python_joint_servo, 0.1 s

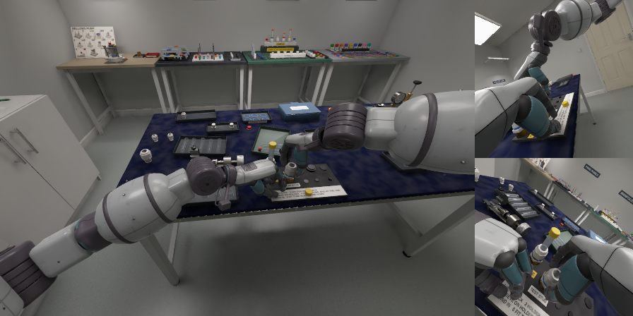R joints 135 60 -110 121 56 -55 60, 714 -201 65, 0 0 -100, 97 24 0, 43, tips 22 26 154, 34 89 154, 9 89 154. L joints 79 35 -60 114 69 -33 -1, 639 -140 36, 5 -58 -81, -41 73 -54, 0, tips 22 -44 153, 24 -73 155, 9 -54 93. Torso joints 301. Base. Head -1 40. Camera 256 -1 500, 76 -2 -65, -2 -100 0
right.servo_j([2.354, 1.042, -1.914, 2.108, 0.984, -0.959, 1.043])
right.gripper.move(0.043)
right.move_thumb(0.022, 0.026, 0.154)
right.move_index(0.034, 0.089, 0.154)
right.move_middle(0.009, 0.089, 0.154)
left.servo_j([1.385, 0.614, -1.050, 1.998, 1.201, -0.577, -0.011])
left.gripper.move(0.000)
left.move_thumb(0.022, -0.044, 0.153)
left.move_index(0.024, -0.073, 0.155)
left.move_middle(0.009, -0.054, 0.093)
torso.move(0.301)
base.move(0.000, 0.000, 0.000)
head.move(-0.023, 0.703)

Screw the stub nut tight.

right.servo_j([2.397, 1.047, -1.955, 2.093, 1.046, -0.884, 0.923])
right.move_index(0.033, 0.089, 0.154)
right.move_middle(0.009, 0.090, 0.154)
left.servo_j([1.385, 0.611, -1.052, 1.993, 1.201, -0.579, -0.013])
left.gripper.move(0.019)
left.move_thumb(0.017, -0.024, 0.155)
left.move_index(0.024, -0.074, 0.155)
torso.move(0.296)
base.move(0.000, 0.000, 0.001)
head.move(-0.026, 0.704)
